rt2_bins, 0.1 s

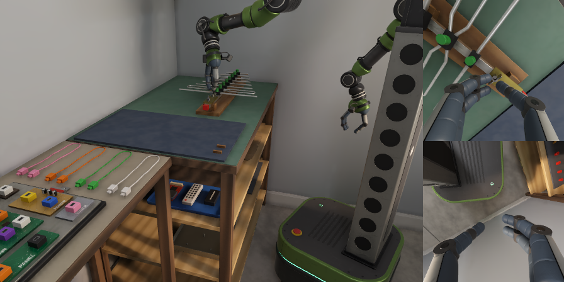R 104 -221 673, 12 0 -99, 99 0 12, 30, tips 0 -24 146, 12 23 147, -12 23 147. L 542 273 898, 1 0 -100, -85 53 -1, 7, tips 0 13 145, 12 -12 147, -12 -11 146. Base. Camera -303 1271 1260, 59 -69 -42, -76 -65 0

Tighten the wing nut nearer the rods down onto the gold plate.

0 128 128 128 128 128 128 194 128 128 128 128 128 128 128 128 128 128 128 129 127 127 169 240 128 128 128 128 128 128 128 128 128 128 128 128
